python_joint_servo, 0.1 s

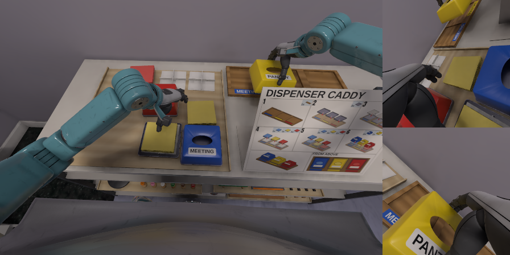R joints 87 46 -91 78 62 -52 42, 634 -300 153, -1 0 -100, 100 0 -1, 96, tips 16 -24 116, 21 113 120, 4 114 120. L joints 39 27 -48 120 29 -88 30, 435 79 115, -3 3 -100, -87 49 4, 96, tips 13 27 114, 21 -121 114, 4 -122 115. Torso joints 346. Base. Camera 122 3 565, 51 2 -86, 4 -100 0
right.servo_j([1.520, 0.802, -1.587, 1.357, 1.081, -0.909, 0.732])
right.gripper.move(0.096)
right.move_thumb(0.016, -0.024, 0.116)
right.move_index(0.021, 0.113, 0.120)
right.move_middle(0.004, 0.114, 0.120)
left.servo_j([0.688, 0.471, -0.834, 2.103, 0.511, -1.538, 0.528])
left.gripper.move(0.096)
left.move_thumb(0.013, 0.027, 0.114)
left.move_index(0.021, -0.121, 0.114)
left.move_middle(0.004, -0.122, 0.115)
torso.move(0.346)
base.move(0.000, 0.000, 0.000)

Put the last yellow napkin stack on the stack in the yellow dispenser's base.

right.servo_j([1.520, 0.803, -1.587, 1.358, 1.082, -0.909, 0.732])
right.move_thumb(0.015, -0.024, 0.116)
right.move_index(0.021, 0.105, 0.123)
right.move_middle(0.005, 0.112, 0.120)
left.servo_j([0.748, 0.449, -0.846, 1.997, 0.635, -1.443, 0.351])
left.move_thumb(0.015, 0.028, 0.113)
